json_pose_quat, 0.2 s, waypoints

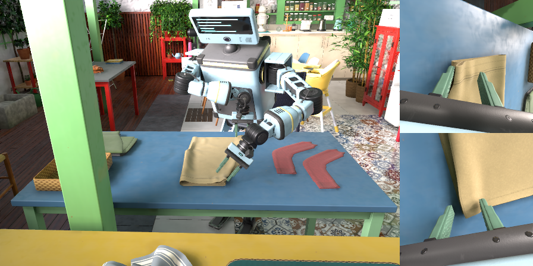R 246 139 34, 1 0 -100, 41 -91 0, 48. L 673 249 40, 51 -43 -75, 15 -81 57, 44. Base. Camera 1630 730 663, -79 -49 -38, -52 85 -2
{"right": {"position": [0.246, 0.139, 0.034], "rotation": [0.002, -0.978, -0.209, -0.003], "gripper": 0.048}, "left": {"position": [0.673, 0.249, 0.040], "rotation": [0.271, 0.923, 0.149, 0.230], "gripper": 0.044}, "base": [0.000, 0.000, 0.000]}

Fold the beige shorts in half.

{"right": {"position": [0.245, 0.140, 0.043], "rotation": [0.001, -0.978, -0.210, -0.003]}, "left": {"position": [0.665, 0.263, 0.054], "rotation": [0.262, 0.926, 0.149, 0.227]}}
